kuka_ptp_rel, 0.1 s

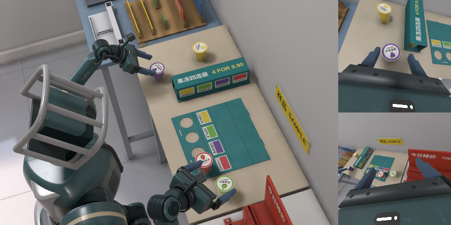R joints 61 60 -11 139 -99 89 40, 394 -200 352, 75 43 -50, 46 -89 -7, 110. L joints -21 35 51 123 -114 77 -17, 372 486 96, 76 -7 -64, -9 -100 0, 76. Torso joints 374. Base. Camera 195 -874 1594, 10 60 -80, 95 -29 -10

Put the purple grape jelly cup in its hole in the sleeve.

L: PTP_REL {A1 -0.01, A2 0.01, A3 0.06, A4 -0.18, A5 0.08, A6 -0.05, A7 -0.19}
